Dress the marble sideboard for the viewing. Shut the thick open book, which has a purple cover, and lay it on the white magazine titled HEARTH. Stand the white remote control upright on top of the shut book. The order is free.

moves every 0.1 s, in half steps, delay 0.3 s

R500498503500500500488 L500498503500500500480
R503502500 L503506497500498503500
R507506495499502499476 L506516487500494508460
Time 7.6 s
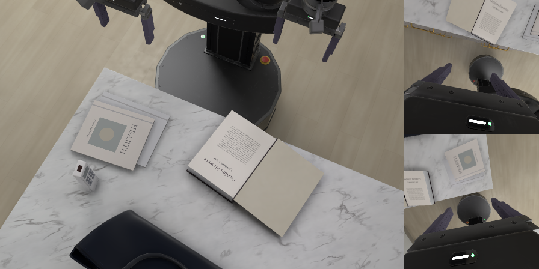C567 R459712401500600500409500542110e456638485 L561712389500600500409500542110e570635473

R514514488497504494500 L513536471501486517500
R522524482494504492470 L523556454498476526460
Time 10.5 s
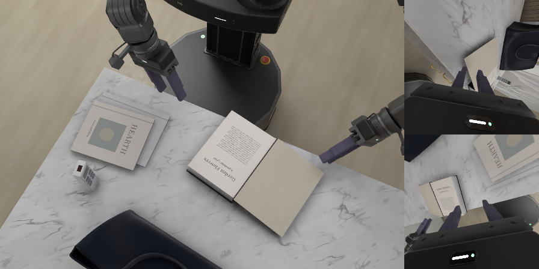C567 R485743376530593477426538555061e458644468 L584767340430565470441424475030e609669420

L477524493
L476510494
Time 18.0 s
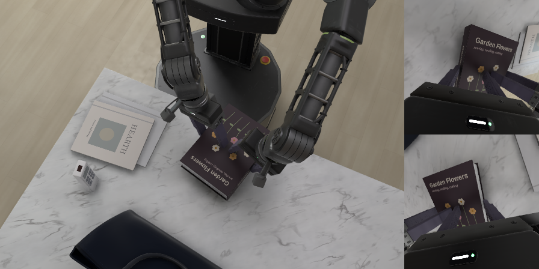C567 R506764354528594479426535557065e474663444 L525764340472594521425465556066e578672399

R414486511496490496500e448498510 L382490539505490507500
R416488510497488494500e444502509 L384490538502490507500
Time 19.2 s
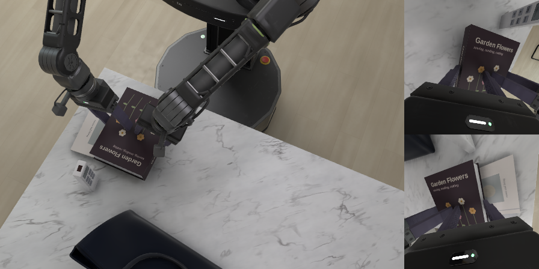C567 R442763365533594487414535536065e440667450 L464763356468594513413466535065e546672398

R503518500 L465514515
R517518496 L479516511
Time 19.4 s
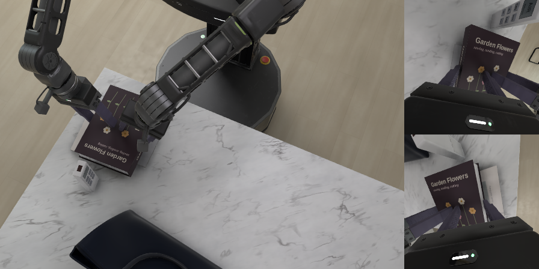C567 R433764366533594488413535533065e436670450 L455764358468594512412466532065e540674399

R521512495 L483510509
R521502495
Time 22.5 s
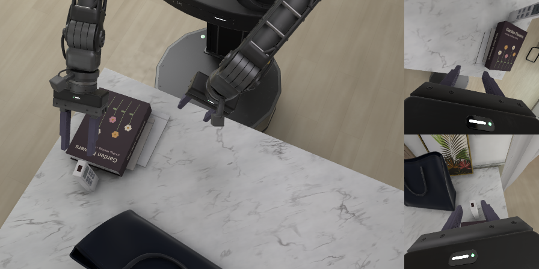C567 R430738332483571432403500524052e458654455 L498744364465593513413463531062e574652416

R493542478499500499489
R496530483
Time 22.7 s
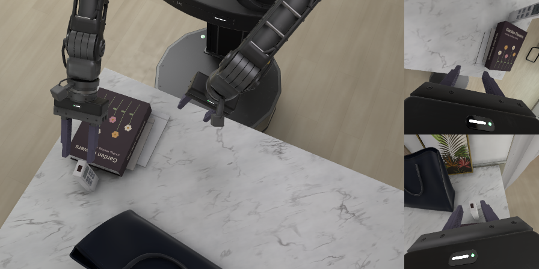C567 R430744329483571432403500524041e457658450 L498744364465593513413463531062e574652416

R497522489
R498512496
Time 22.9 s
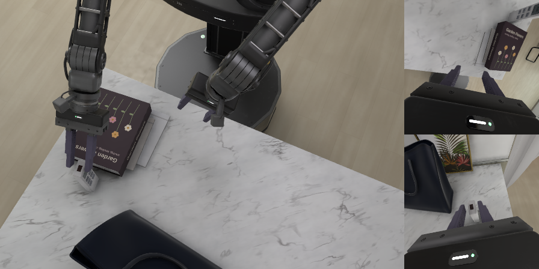C567 R429749326483571432403500524030e456662447 L498744364465593513413463531062e574652416

hold
hold
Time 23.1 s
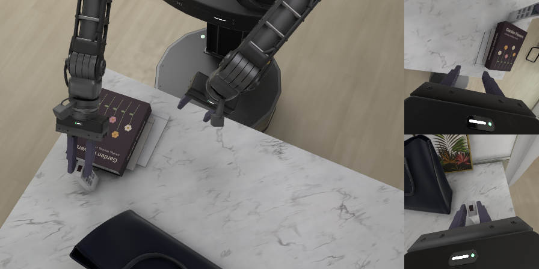C567 R428752324483571432403500524030e456665445 L498744364465593513413463531062e574652416

R500496503500500500484
hold
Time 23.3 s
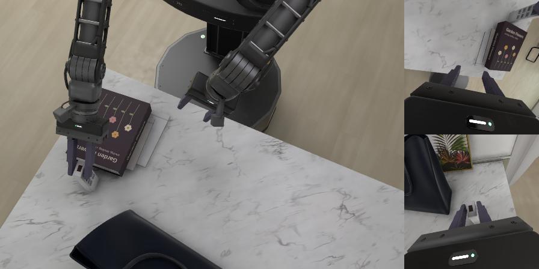C567 R428752324483571431403500524030e456665445 L498744364465593513413463531062e574652416

hold
hold
hold
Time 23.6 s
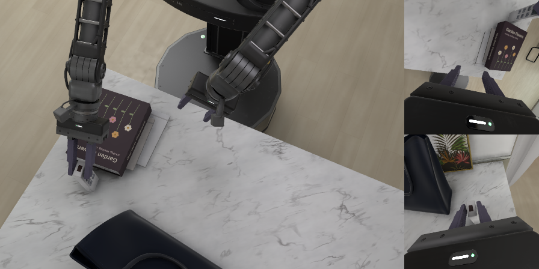C567 R428752324483571431403500524030e456665445 L498744364465593513413463531062e574652416

hold
hold
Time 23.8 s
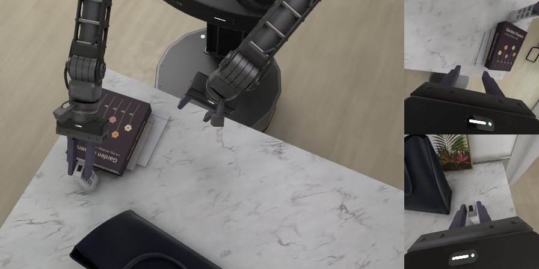C567 R428752324483571431403500524022e456665445 L498744364465593513413463531062e574652416

R499490501
R499478501500500500490
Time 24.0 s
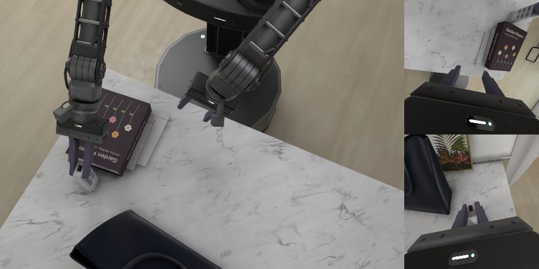C567 R428752324483571431403500524022e456665445 L498744364465593513413463531062e574652416

R501462501
R503452503
R500456503
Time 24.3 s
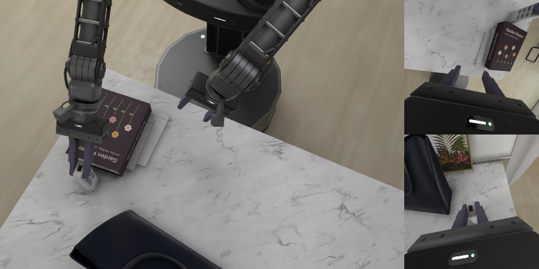C567 R428750324483571432403500524022e456664445 L498744364465593513413463531062e574652416

R497472503
R499486501
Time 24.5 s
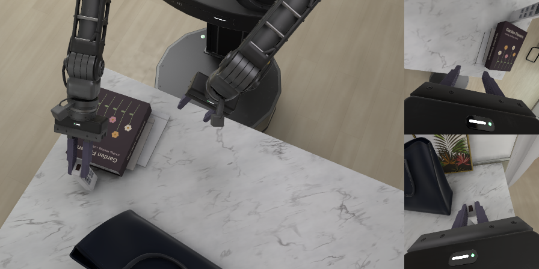C567 R428746324483571431403500524022e456662447 L498744364465593513413463531062e574652416

hold
hold
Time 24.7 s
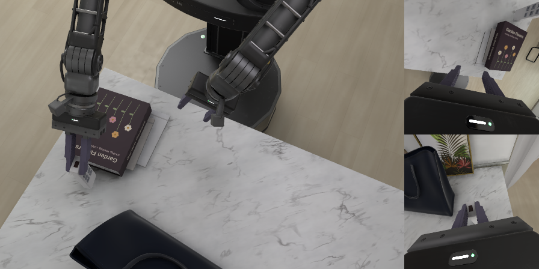C567 R428742324483571432403500524022e456661448 L498744364465593513413463531062e574652416

hold
R500484503
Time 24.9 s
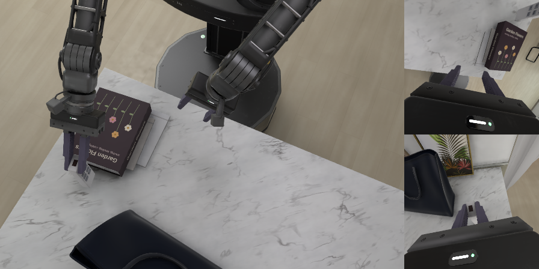C567 R428742324483571432403500524022e456661448 L498744364465593513413463531062e574652416

R500468506
R504450517
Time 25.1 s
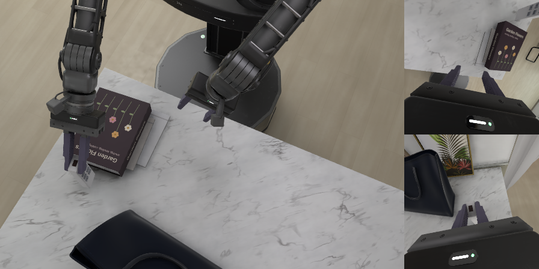C567 R428742324483571432403500524022e456661448 L498744364465593513413463531062e574652416

R509442535499502501500
R516458563500506500500
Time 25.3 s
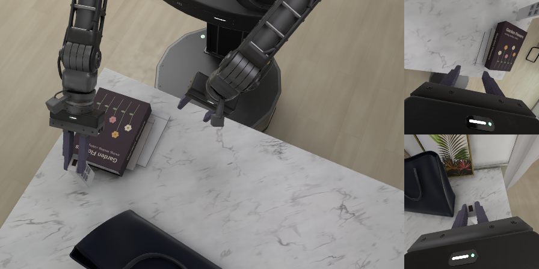C567 R428737324483571432403500524022e456660449 L498744364465593513413463531062e574652416

R524480587500508500500
R528490598500508500500
